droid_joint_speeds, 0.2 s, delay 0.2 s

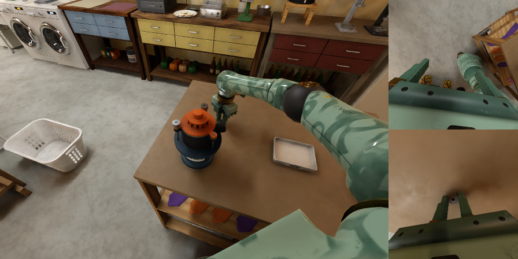R joints 74 34 -87 45 108 -84 -67, 582 -362 17, 1 0 -100, -98 -22 -1, 25. L joints 131 71 -106 104 154 -132 81, 404 402 358, 0 0 -100, 0 -100 0, 110. Torso joints 389. Base. Head -23 48. Camera 122 -31 574, 61 -26 -74, -39 -92 0

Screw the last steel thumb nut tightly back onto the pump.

[0.13, 0.14, -0.06, 0.26, 0.08, -0.13, 0.05, 1.00, 0.00, 0.00, 0.00, 0.00, 0.00, 0.00, 0.00, 0.00, 0.001, 0.000, 0.000, 0.00, 0.00, 0.00]
